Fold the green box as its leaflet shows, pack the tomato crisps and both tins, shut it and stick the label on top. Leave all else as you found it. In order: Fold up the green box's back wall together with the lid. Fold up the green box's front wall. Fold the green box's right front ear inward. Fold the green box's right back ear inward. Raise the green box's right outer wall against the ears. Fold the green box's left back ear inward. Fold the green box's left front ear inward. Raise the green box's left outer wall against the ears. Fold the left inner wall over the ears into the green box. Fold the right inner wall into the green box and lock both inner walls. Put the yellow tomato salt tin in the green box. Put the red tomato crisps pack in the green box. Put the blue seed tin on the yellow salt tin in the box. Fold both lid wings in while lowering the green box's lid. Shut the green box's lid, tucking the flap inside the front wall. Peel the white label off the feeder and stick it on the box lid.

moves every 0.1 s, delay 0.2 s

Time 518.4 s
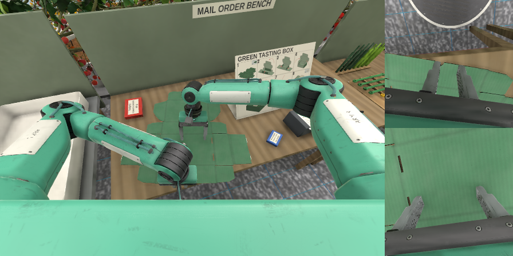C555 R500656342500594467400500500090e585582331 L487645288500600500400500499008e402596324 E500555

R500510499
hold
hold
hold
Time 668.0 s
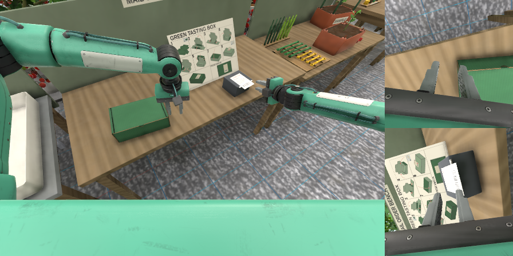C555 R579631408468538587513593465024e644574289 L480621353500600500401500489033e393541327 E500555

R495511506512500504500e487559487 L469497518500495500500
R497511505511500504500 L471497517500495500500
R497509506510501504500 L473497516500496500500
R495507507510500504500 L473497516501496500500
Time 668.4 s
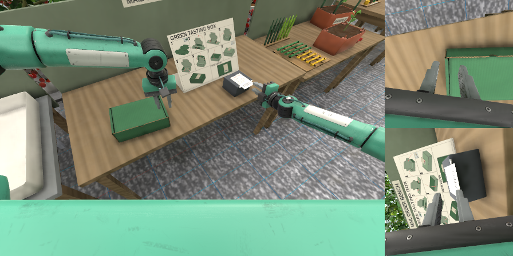C555 R578637411465522591508598480024e640597283 L467621361500600500402500481033e385541323 E500555

R496507508509500503500 L468497518501495500500e486501491
R498508511507502502500 L458497526500493500500e485501490
R497504515505502501497 L449496531500492500500e483501488
R494502517504501501497 L444496534500491500500
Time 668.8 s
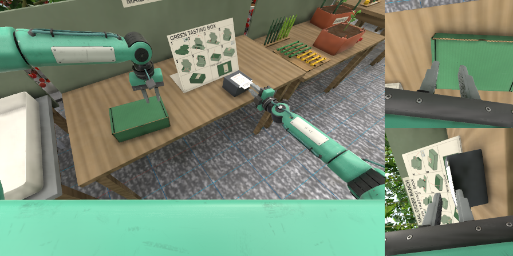C555 R576642416465509593503600492023e624624276 L450619372500600500404500472033e378542318 E500555

R494500515503500501479 L453496528500492500500
R496500507 L475497514
hold
R500497501
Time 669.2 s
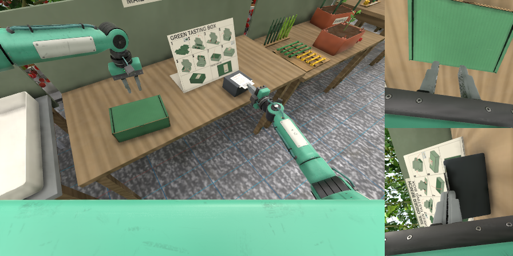C555 R575643421465506594502600495000e610634277 L435618382501600499407500464033e373543314 E500555

hold
hold
hold
hold
R500496501
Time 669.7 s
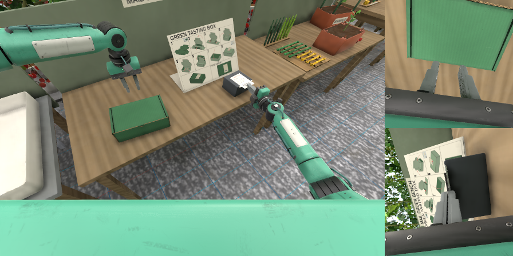C555 R575643421465505594502600495000e610634278 L435618382500600500407500464033e373543314 E500555

R500492499
R501487496
R503484491
R505481485499500500500
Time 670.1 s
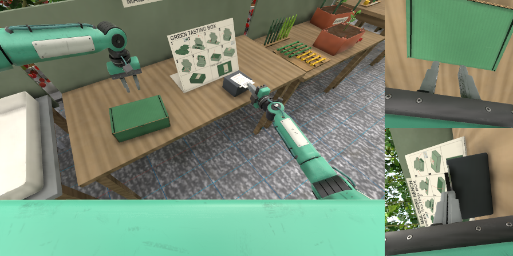C555 R575640420465505594502600495000e614632277 L435619382500600500407500464033e373543314 E500555

R505477482
R508475478499500500500 L500499499
R509475474498500499500e542446498
R509477476498500499500e533454496
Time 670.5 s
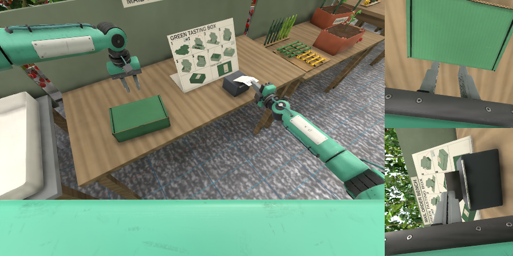C555 R578631412466507594502600493000e633614277 L435618382500600500407500464033e373543314 E500555

R505487486
hold
hold
hold
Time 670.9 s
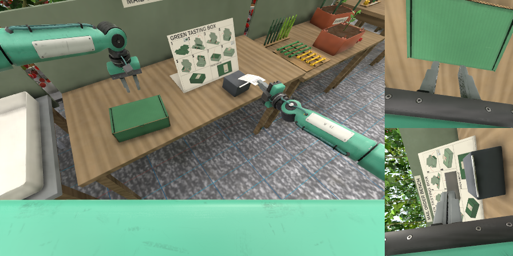C555 R580626407466509594503600492000e642601275 L435618382500600500407500464033e373543314 E500555

R475498491500501500500
R451498483499502500500
R441499480499503499500
R442500480499503499500
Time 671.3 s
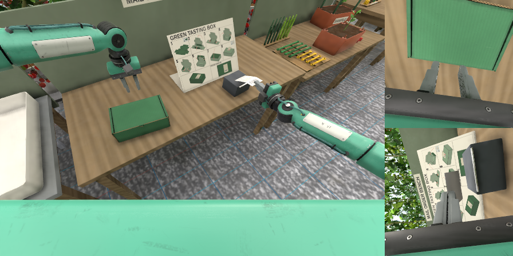C555 R569626404467509594503600491000e641599279 L435618382500600500407500464033e372543314 E500555

R442500480499503499500e480509524
R443500480499503499500e476512525
R443500480499502499500e471517524
R442500480499502499500e467521523
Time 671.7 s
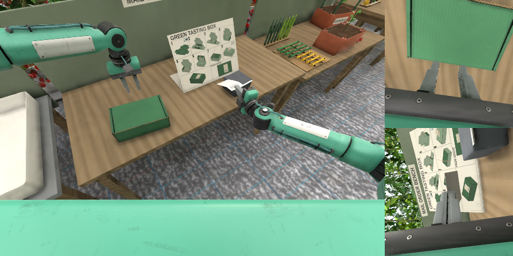C555 R545627396472511595504599490000e633603288 L435618382500600500407500464033e373543314 E500555

R443499480499503500500e463522523
R443500480499503500500e459523522
R443499480500503499500e455523520
R443500480500503499500e451522519
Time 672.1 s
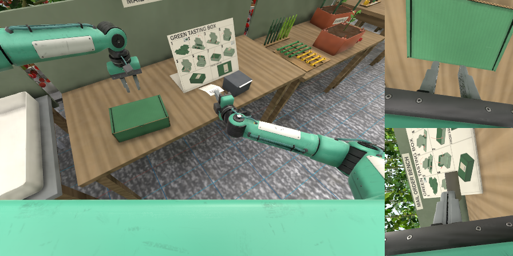C555 R517627387477513596504599488000e618612298 L435618382500600500407500464033e373543314 E500555

R443500480499503500500e448521517
R443499480499503500500e446520514
R444499480499503499500e444518511
R444500480499503499500e442516508
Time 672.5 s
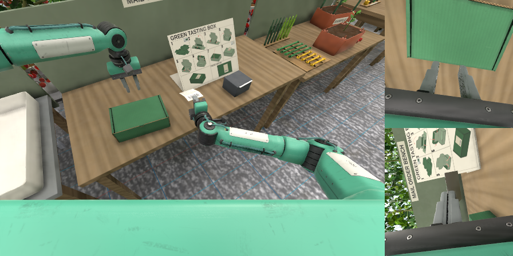C555 R495627379481514597505599487000e596622305 L435619382500600500407500464033e373543314 E500555

R444500480499503500500e441513506
R444500480499502500500e440510503
R444499480499502500500e439508500
R444499480499503500500e438505497
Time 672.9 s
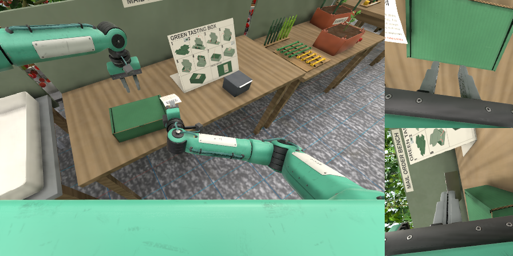C555 R467628370485516598505599485000e571628308 L435619382500600500407500464033e373543314 E500555

R444500480499503499500e438502494
R448500481499502499500e443499491
R469499487e465498494
R491498495
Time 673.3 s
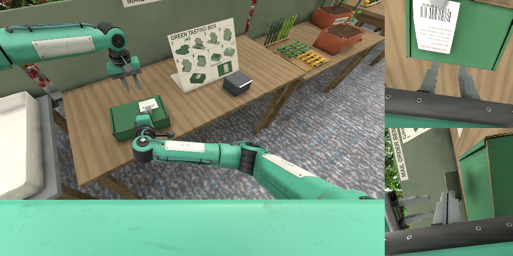C555 R444628363489517598506598483000e545629305 L436619382500600500407500464033e374543314 E500555

hold
hold
R501499499
hold
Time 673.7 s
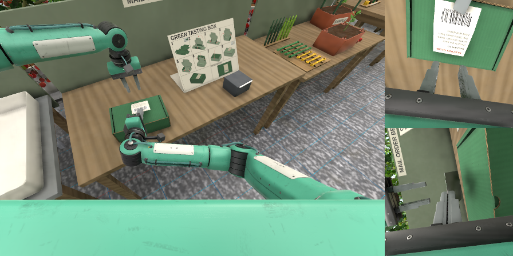C555 R444628362489517598505598483000e542628305 L436619382500600500407500464033e373543314 E500555

R500504500 L500508499
R500512501 L501523499
R499518502 L500535499e504514505
R499519503 L500537500500499500500
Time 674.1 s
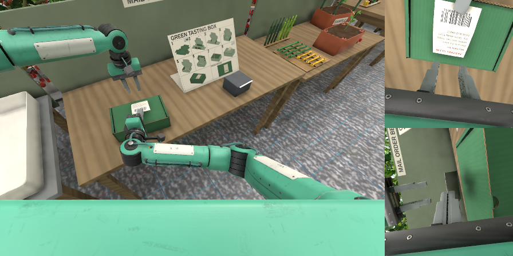C555 R443632363489517598505598483000e542629304 L435625382500600500407500464033e374545315 E500555

R499516502 L500535499
R500513500 L500531499
R501509499 L501526499501500500500
L501520499
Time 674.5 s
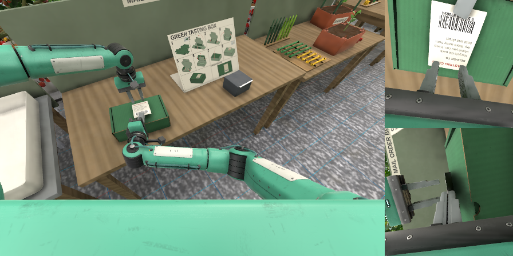C555 R443638364489517598506598483000e541630302 L435640382500600499407500463033e375552317 E500555

R501500499 L501512499
hold
R501498499500500500510
R501497499500500501509
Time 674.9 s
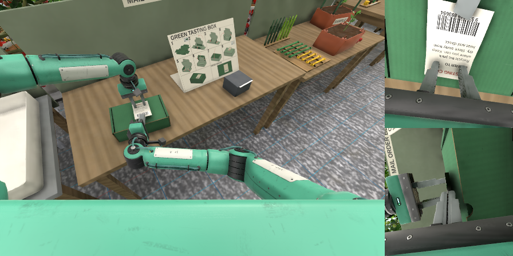C555 R443639364489517598506598483000e541631302 L435644382500600500407500463033e376555318 E500555

R501497494
R503497483e502501497
R504495471500500500503 L501499497
R505493466 L503491493
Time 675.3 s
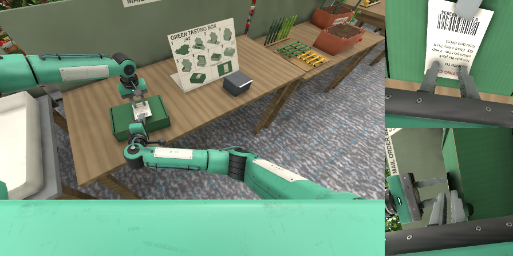C555 R443638360489517598505598483008e542632302 L435644382500600500407500463033e376555318 E500555

R505489468500500500534 L506488486
R504483472 L509493479
R503480478500500500540 L509503479e498498498
R503480482500501500537e497498502 L506511488
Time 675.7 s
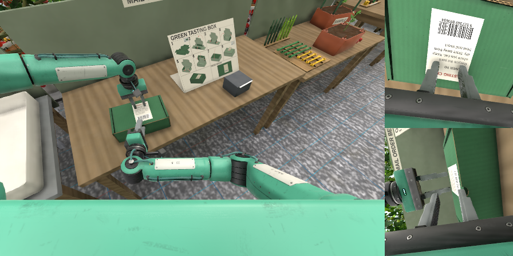C555 R445634348489517598505598483043e543634298 L437642376500600500407500463033e374553316 E500555

R503484488e497495502 L503510496
R501491494501500500500e499496500
L501499497
L502491494
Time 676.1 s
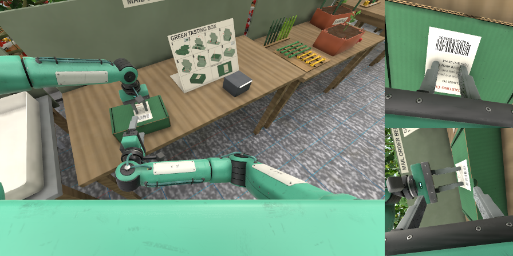C555 R445628343489517598505598483080e542634299 L438644374500600501407500463033e374553316 E500555

L504488489
L507491483
L509499480
L508504483
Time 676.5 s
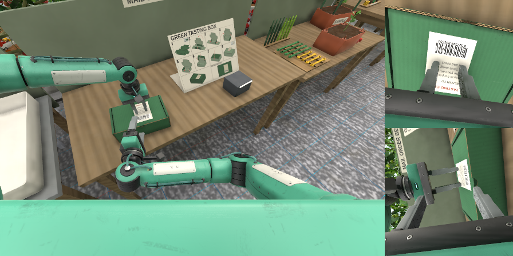C555 R445628343489517598505599484080e542634298 L440641368500600500407500463033e372551315 E500555

L505508489
L502510495
L501509498
hold
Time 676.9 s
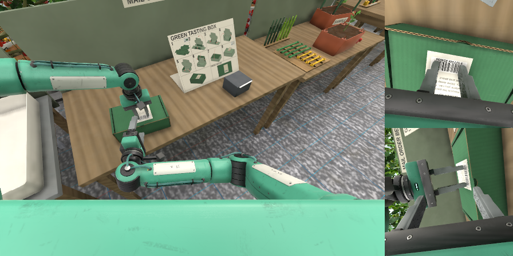C555 R445628343489517598505599484080e542634298 L442645365500600500407500463033e372553314 E500555

L501496499
L500482499
L500468501500500500505
L500462501
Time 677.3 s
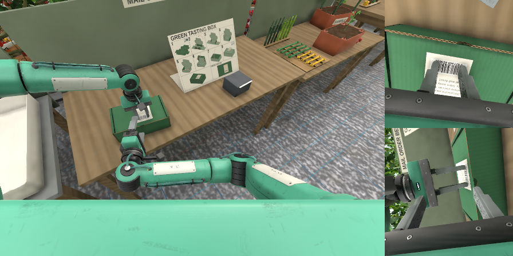C555 R445629343489517598505598483080e542634298 L442642364500600500407500463033e371552313 E500555

L500461502500500500525e498483496
L499459504e500482497
L498458506500500500529e499483496
L498457507e500484497
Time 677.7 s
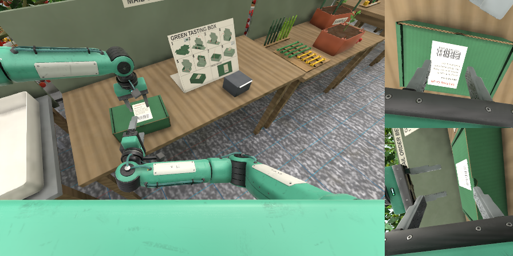C555 R445628343489517598505599484080e542634299 L441625366500600500407500463063e370544312 E500555

R501499499 L498467505e501487498
L500483501e502493500
Le501501501
hold
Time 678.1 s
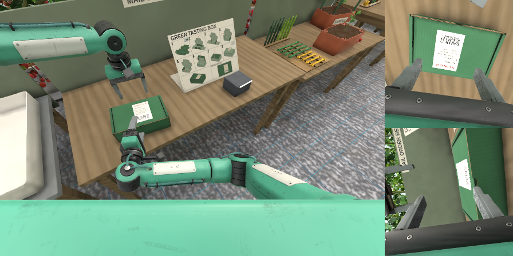C555 R445628343489517598505599484080e542634299 L440612369500600500407500463087e369538310 E500555

hold
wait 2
R502499499 L502499500
hold
hold
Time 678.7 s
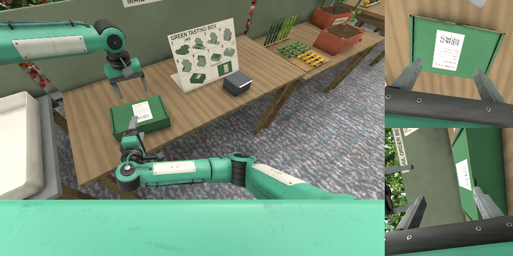C555 R445628343489517598505599484080e542634299 L440612369500600500407500463087e370539310 E500555

hold
R517487500500493500500
R533475502500487500500
R541469503500484500500e563487522 L503499499
